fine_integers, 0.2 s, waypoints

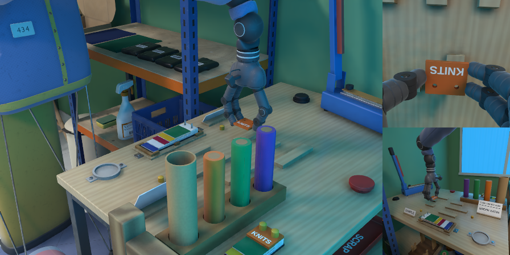R 790 227 72, 1 0 -100, -99 12 -1, 51, tips 0 -37 176, 15 36 178, -15 36 178. Camera 1415 -709 603, -60 67 -44, 75 66 -2
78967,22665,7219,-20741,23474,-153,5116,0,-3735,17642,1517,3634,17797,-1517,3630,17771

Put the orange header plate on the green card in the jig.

70023,19002,7200,-20873,23468,-124,3713,0,-2704,17356,1517,2811,17622,-1517,2771,17597
